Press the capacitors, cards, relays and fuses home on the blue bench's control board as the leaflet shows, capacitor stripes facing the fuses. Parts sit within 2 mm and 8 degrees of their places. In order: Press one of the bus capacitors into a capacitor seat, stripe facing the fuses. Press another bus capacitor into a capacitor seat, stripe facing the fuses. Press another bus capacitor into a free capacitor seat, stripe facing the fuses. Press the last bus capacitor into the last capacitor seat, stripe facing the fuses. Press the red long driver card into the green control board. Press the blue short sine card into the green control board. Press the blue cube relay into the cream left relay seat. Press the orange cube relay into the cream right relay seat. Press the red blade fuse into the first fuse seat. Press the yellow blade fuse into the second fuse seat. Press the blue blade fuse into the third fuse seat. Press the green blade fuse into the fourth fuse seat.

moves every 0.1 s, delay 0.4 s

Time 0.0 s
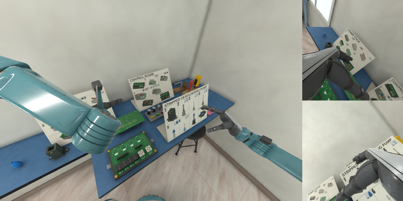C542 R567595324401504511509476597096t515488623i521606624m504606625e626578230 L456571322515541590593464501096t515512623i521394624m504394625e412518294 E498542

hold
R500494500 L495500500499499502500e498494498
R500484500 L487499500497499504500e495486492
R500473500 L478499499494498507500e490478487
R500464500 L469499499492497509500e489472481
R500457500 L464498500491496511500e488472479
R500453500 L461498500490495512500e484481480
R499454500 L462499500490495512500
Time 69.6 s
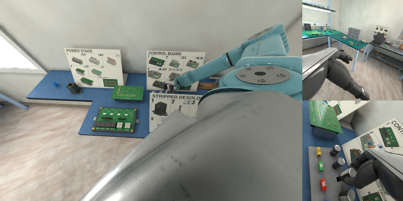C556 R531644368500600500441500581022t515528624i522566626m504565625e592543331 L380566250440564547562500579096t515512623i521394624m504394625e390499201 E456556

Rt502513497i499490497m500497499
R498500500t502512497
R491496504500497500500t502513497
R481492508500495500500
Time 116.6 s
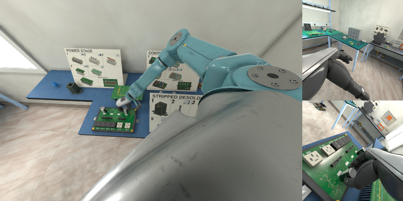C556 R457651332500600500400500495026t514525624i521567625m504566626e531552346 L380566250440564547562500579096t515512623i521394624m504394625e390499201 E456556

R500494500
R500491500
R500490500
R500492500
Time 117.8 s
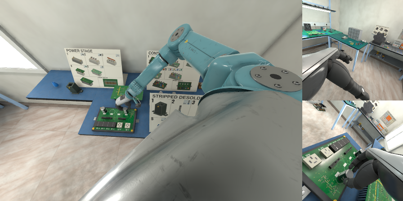C556 R457647332500600500400500495029t515525624i521569625m504569626e531549347 L380565250440564547562500579096t515512623i521394624m504394625e390499201 E456556

Rt502522493i499487496m500495498
Rt504534486i499480492m500491495
Rt503525491i499484495m500492497
Rt503522491i499485495m500492497
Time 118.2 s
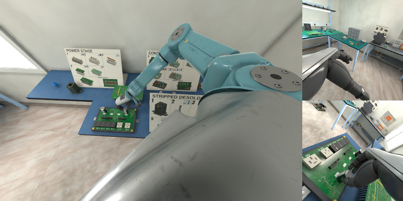C556 R457646332500600500400500495024t515526625i522566626m504565626e531548347 L380565250440564547562500579096t515512623i521394624m504394625e390499201 E456556

Ri499485494
Rt502520492i499486495m501493497
Rt502515494i499490496m501495498
R501505500t501513495i500492497m501496498
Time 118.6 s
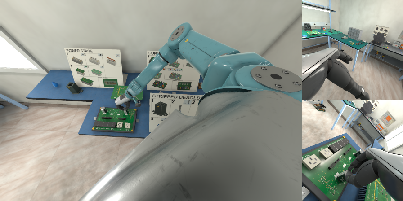C556 R457646332500600500400500495013t515535623i521561624m504563624e531548347 L380565250440564547562500579096t515512623i521394624m504394625e390499201 E456556

R501507500t501510497i500493498m500496499
R501509500t501509497i500494498m500497499
R501511500
R501512500i499495498
R501512501t501511497i499493498
R501512501t501514496i499492498m500496499
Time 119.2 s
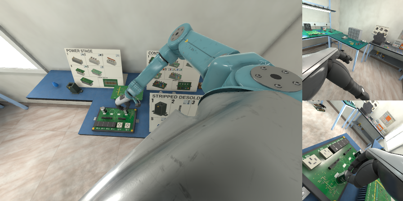C556 R456646332500600500400500495013t515534623i521561624m504563624e531548347 L380565250440564548562500579096t515512623i521394624m504394625e390499201 E456556

R501513501t502516495i499491497m500496498
R502514501
Rt502515495i500492497
hold
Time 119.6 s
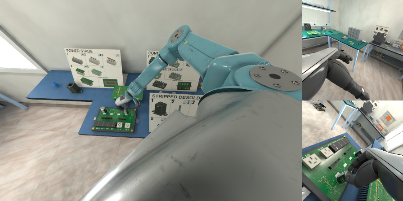C556 R456647332500600500400500495013t515533623i521560624m504562624e530550347 L380565250440564548562500579096t515512623i521394624m504394625e390499201 E456556

hold
R502503501t502513496i499494498m501498499
R502492501t501503499i500502500m501504500
R500477502499500501500t500491501i500509501m500509501
R498465505499500504500t499485502i500513501m500510501
R494469514499499510500t499486502
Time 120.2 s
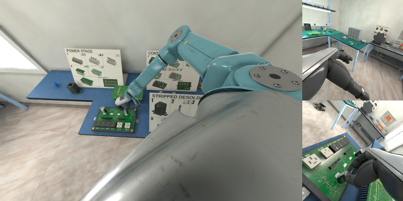C556 R456647332500600500400500495013t515533623i521560624m504562624e530549347 L380565250440564548562500579096t515512623i521394624m504394625e390499201 E456556

R489479524498498515500
R493490529498497518500i500501500
R503496529498497518500
R523501526499497516500
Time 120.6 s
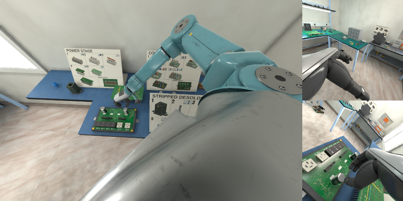C556 R456637334496600499400496495031t515525624i521571625m504571625e533543348 L380565250440564548562500579096t515512623i521394624m504394625e390499201 E456556

R540504522500497514500
R551506514501497510500
R554506507502497505500
R554506502
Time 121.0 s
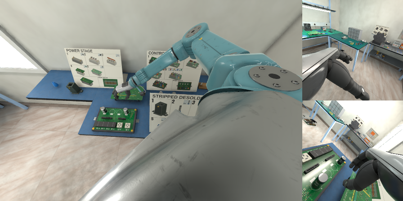C556 R454633345471596496405471492038t515520624i521573625m504573625e545548348 L380565250440564547562500579096t515512623i521394624m504394625e390499201 E456556

R554506500501498499500
R554507499502497498500
R554506499502497498500
R554507499502498497500
